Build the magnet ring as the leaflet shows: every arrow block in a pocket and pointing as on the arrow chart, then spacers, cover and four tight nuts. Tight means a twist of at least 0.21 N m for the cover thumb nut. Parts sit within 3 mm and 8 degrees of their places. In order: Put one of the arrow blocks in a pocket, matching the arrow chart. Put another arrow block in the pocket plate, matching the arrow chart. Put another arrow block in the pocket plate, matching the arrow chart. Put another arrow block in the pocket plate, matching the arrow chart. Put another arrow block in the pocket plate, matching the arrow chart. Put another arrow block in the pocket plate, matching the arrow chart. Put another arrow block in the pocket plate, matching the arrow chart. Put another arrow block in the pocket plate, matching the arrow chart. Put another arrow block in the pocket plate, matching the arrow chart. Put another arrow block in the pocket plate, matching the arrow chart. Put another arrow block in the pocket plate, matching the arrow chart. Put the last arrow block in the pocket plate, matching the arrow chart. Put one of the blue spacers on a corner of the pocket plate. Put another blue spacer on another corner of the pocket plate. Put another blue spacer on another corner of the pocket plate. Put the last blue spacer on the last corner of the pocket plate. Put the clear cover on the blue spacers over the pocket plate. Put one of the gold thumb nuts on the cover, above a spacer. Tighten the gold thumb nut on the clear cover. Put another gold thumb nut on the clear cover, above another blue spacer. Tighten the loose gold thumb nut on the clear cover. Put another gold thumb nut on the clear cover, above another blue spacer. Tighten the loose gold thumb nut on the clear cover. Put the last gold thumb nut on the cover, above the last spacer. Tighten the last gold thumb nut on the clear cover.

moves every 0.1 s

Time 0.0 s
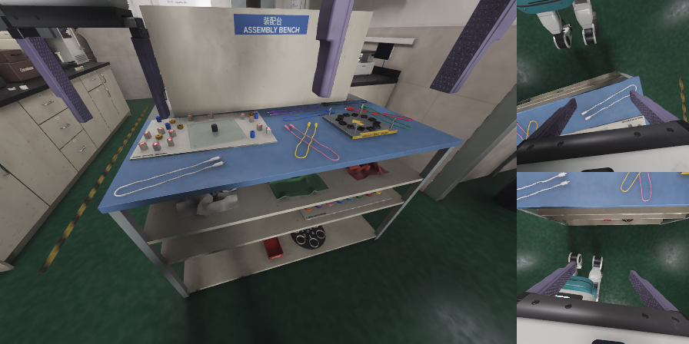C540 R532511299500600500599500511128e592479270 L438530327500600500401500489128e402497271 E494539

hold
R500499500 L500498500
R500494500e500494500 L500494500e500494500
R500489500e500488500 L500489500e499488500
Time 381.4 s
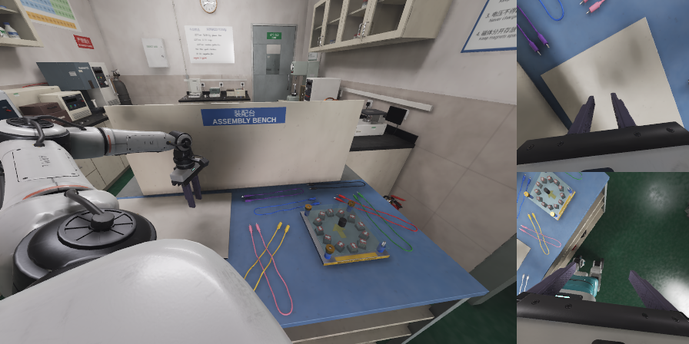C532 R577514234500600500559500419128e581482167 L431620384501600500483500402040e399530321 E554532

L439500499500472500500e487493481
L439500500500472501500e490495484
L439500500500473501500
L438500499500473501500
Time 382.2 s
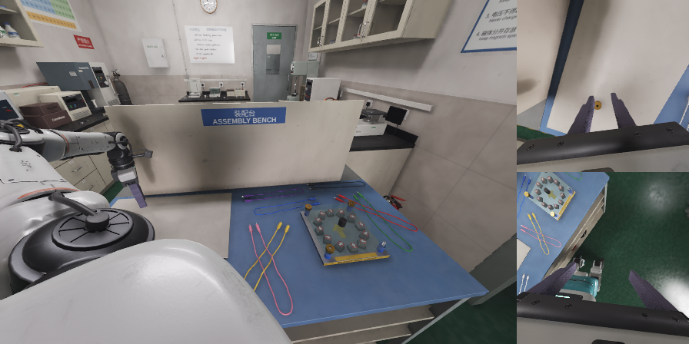C532 R577514234500600500559500419128e581482167 L377620383501600500562499422040e394529313 E554532

L459515500500482501500
L474524500500489501500
L487523501501495501500e503516507
L496517501e501510503
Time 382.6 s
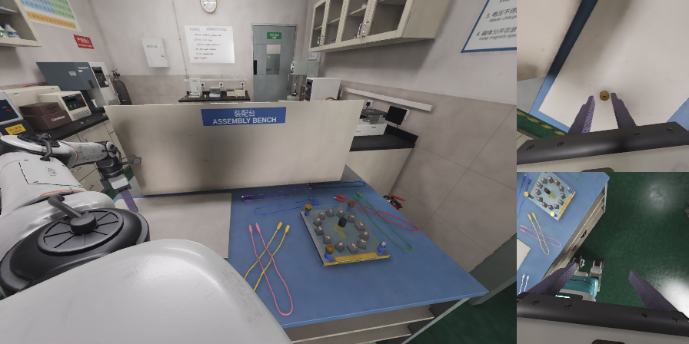C532 R577514234500600500559500419128e581482167 L367629383501600500574500432040e396536318 E554532

L499509500500500501500e501505501
hold
L500500500
hold
hold
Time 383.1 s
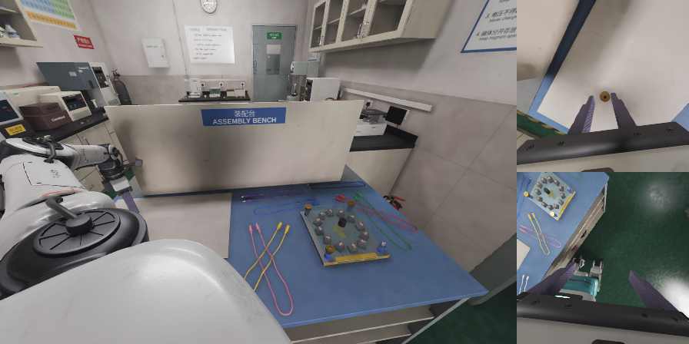C532 R577514234500600500559500419128e581482167 L367631383500600500573500432040e396538318 E554532

L500504497500499500500
L500509495
L500514496
L501518499
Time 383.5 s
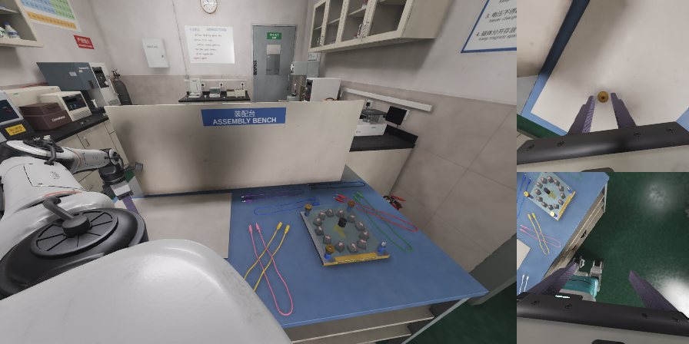C532 R577514234500600500559500419128e581482167 L367634381500600500574500433040e396539318 E554532

L501516500
L500510500
L499504500
hold
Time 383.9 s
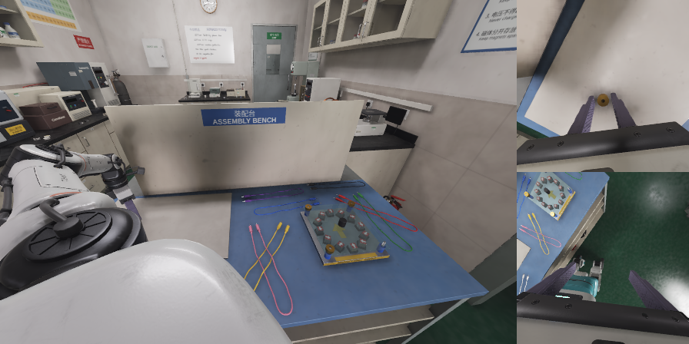C532 R577514234500600500559500419128e581482167 L367639381500600500574500433040e397542319 E554532

L500500500
L500500500500500500460
hold
hold
hold
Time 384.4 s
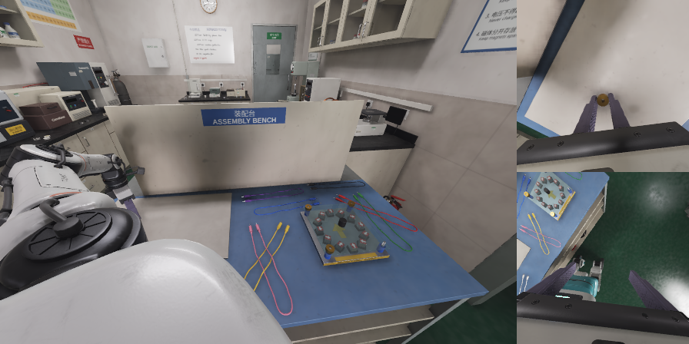C532 R577514234500600500559500419128e581482167 L367639381500600500574500433027e397542319 E554532

hold
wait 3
L500495500
L501488500
L504478499
